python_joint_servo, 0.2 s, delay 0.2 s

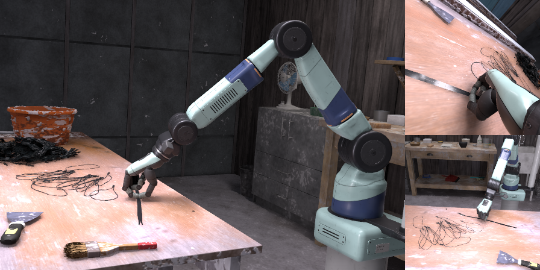R joints -69 40 -3 93 -15 11 22, 274 581 1, 0 -1 -100, 51 86 -1, 0, tips 17 40 107, 19 50 108, 6 44 68, -10 41 61, -21 41 55. Camera -969 1055 387, 87 -47 -14, -46 -88 7
arm.servo_j([-1.197, 0.702, -0.053, 1.629, -0.267, 0.184, 0.377])
arm.gripper.move(0.000)
arm.move_thumb(0.017, 0.040, 0.107)
arm.move_index(0.019, 0.050, 0.108)
arm.move_middle(0.006, 0.044, 0.068)
arm.move_ring(-0.010, 0.041, 0.061)
arm.move_little(-0.021, 0.041, 0.055)

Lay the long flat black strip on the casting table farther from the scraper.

arm.servo_j([-1.199, 0.705, -0.056, 1.630, -0.268, 0.180, 0.379])
arm.move_thumb(0.017, 0.041, 0.106)
arm.move_index(0.019, 0.050, 0.106)
arm.move_ring(-0.010, 0.041, 0.060)
